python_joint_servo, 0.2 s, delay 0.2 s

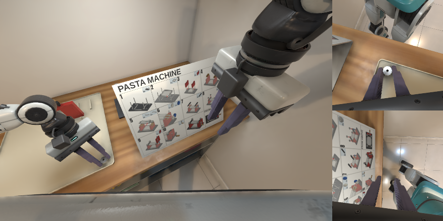R joints 126 42 -98 128 -59 87 155, 301 -140 230, 0 0 -100, -95 -32 0, 37. L joints 72 76 -90 129 95 -75 -80, 269 241 23, -22 -27 -94, -77 64 0, 25. Torso joints 390. Base. Camera 144 -1 491, 61 -1 -80, -2 -100 0
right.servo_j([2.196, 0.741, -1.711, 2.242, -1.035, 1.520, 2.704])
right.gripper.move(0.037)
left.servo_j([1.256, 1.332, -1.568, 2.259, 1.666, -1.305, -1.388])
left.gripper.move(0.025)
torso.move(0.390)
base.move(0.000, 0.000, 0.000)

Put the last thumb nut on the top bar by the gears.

left.servo_j([1.343, 1.350, -1.477, 2.285, 1.787, -1.417, -1.343])
left.gripper.move(0.000)
